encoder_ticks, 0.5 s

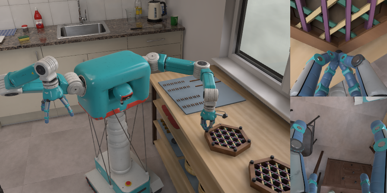R joints 169 108 -128 110 120 -115 -1, 303 -446 344, 0 0 -100, 83 56 0, 126, tips 0 -73 123, 72 0 123, 0 72 123, -72 0 123. L joints 79 53 -67 81 -92 88 24, 556 266 58, 1 -1 -100, 94 -33 1, 0, tips 0 6 124, 8 0 123, 0 -7 124, -8 0 124. Torso joints 314. Base. Camera 1308 -701 974, -70 51 -51, 60 80 -3
3967,3276,589,3299,3416,737,2038,126,0,-73,123,72,0,123,0,72,123,-72,0,123,2946,2653,1281,2967,997,3051,2324,0,0,6,124,8,0,123,0,-7,124,-8,0,124,314,0,0,2048

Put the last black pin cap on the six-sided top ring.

3968,3276,590,3299,3416,737,2038,126,0,-73,123,72,0,123,0,72,123,-72,0,123,2911,2777,1304,3105,1020,3053,2436,25,0,20,123,19,0,123,0,-19,123,-19,0,123,314,0,0,2048
